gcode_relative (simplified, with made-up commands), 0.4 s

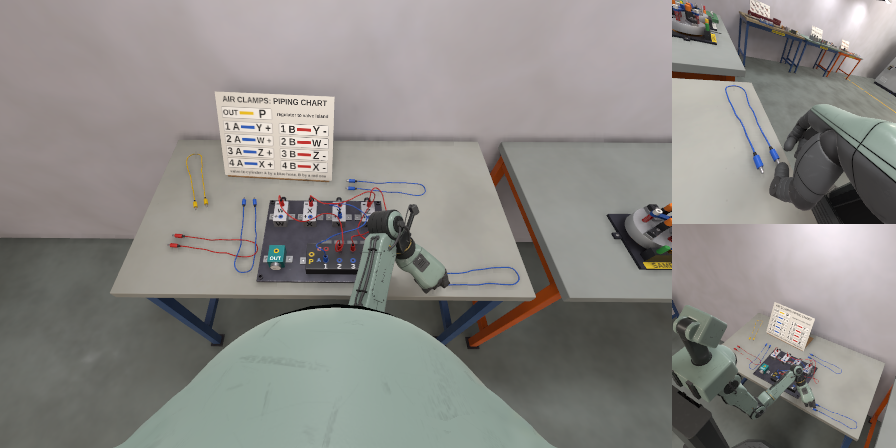R 473 -263 61, 18 -19 -97, -70 -71 0, 11, tips 22 35 129, 24 78 130, 7 52 90, -13 49 80. Base. Head 0 56. Camera 101 0 879, 56 0 -83, 0 -100 0

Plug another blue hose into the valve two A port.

G91 G1 X14.0 Y12.3 Z-31.1 A0.3 B-0.1 C-9.5 S11.4
